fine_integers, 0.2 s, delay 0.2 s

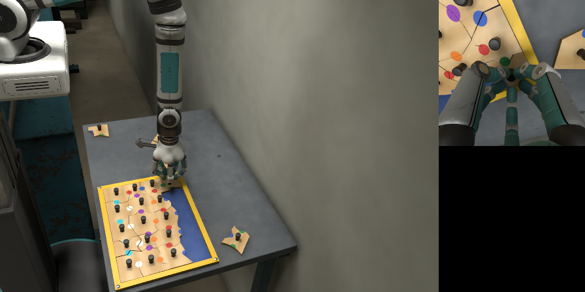R 427 -77 892, 0 0 -100, 99 16 0, 21, tips 0 -19 146, 17 -6 145, 11 15 146, -11 15 145, -18 -6 145. Base. Camera 219 -977 1751, 31 73 -62, 94 -32 9
42701,-7727,89213,20310,23952,-6,2132,0,-1878,14567,1736,-560,14545,1063,1510,14591,-1106,1512,14513,-1758,-579,14523,0,0,0

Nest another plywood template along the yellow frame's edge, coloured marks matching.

39423,-1719,91435,21488,22916,-30,2697,0,-2078,14667,2028,-677,14638,1279,1761,14601,-1280,1740,14627,-2059,-671,14532,-3,0,0
